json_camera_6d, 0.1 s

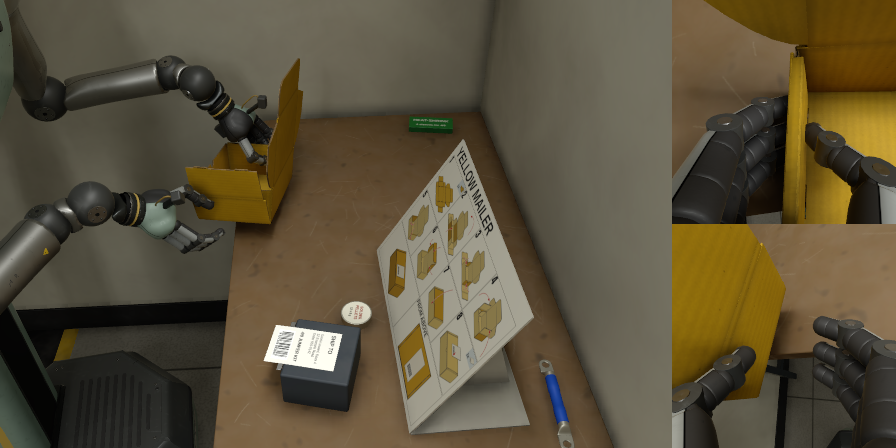R -247 -7 1290, 72 12 68, 18 92 -34, 48, tips 0 -34 145, 23 32 147, 0 33 147, -23 32 147. L -153 -158 1551, 63 63 46, -13 67 -73, 3, tips 0 24 143, 23 0 146, 0 3 145, -23 6 143. Base. Camera 942, -2 -75 -66
{"right": {"position": [-0.247, -0.007, 1.290], "rotation": [0.667, -0.370, -0.647, 0.177, 0.922, -0.345], "gripper": 0.048, "thumb": [0.000, -0.034, 0.145], "index": [0.023, 0.032, 0.147], "middle": [0.000, 0.033, 0.147], "ring": [-0.023, 0.032, 0.147]}, "left": {"position": [-0.153, -0.158, 1.551], "rotation": [0.767, -0.399, -0.503, -0.133, 0.667, -0.733], "gripper": 0.003, "thumb": [0.000, 0.024, 0.143], "index": [0.023, 0.000, 0.146], "middle": [0.000, 0.003, 0.145], "ring": [-0.023, 0.006, 0.143]}, "base": [0.000, 0.000, 0.000]}

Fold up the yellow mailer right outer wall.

{"right": {"position": [-0.230, -0.023, 1.305], "rotation": [0.719, -0.329, -0.612, 0.167, 0.937, -0.308], "gripper": 0.050, "thumb": [0.000, -0.034, 0.145], "index": [0.023, 0.032, 0.147], "middle": [0.000, 0.033, 0.147], "ring": [-0.023, 0.032, 0.147]}, "left": {"position": [-0.154, -0.151, 1.555], "rotation": [0.774, -0.379, -0.508, -0.146, 0.673, -0.725], "gripper": 0.000, "thumb": [0.000, -0.002, 0.132], "index": [0.023, 0.021, 0.134], "middle": [0.000, 0.019, 0.135], "ring": [-0.023, 0.017, 0.136]}, "base": [0.000, 0.000, 0.000]}
